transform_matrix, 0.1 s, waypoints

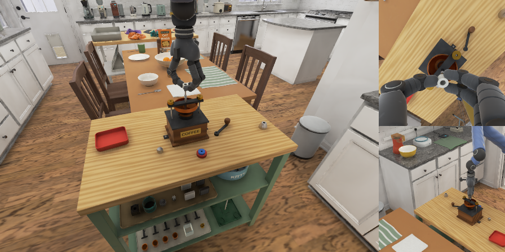R 765 -18 228, 0 0 -100, -62 -79 0, 9, tips 0 -18 158, 15 12 160, -15 15 160. Base. Head -3 38. Camera 142 -7 526, 79 -3 -62, -4 -100 0
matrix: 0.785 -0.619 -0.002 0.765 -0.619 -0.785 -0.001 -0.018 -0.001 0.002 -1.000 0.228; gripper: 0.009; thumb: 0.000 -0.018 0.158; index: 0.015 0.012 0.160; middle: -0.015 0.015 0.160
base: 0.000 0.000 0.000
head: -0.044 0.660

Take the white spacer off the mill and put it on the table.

matrix: 0.727 -0.687 -0.003 0.755 -0.687 -0.727 -0.003 -0.015 0.000 0.004 -1.000 0.248; gripper: 0.000; thumb: 0.000 -0.012 0.156; index: 0.015 0.008 0.157; middle: -0.015 0.008 0.157
head: -0.041 0.661
